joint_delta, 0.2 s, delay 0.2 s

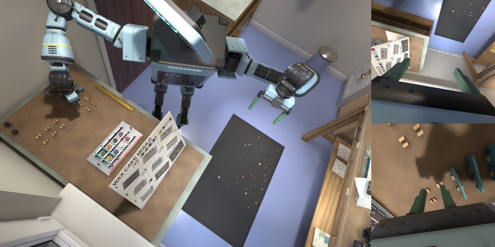R joints 57 117 -65 120 -82 57 56, 248 -561 935, 1 0 -100, -77 -64 -1, 36. L joints 126 62 -54 109 -72 115 -156, 402 325 1279, 29 -17 -94, 51 86 0, 110. Torso joints 454. Base. Camera 783 -131 1974, -40 16 -90, -1 98 18

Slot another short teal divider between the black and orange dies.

R526555392470538437225500 B500500500
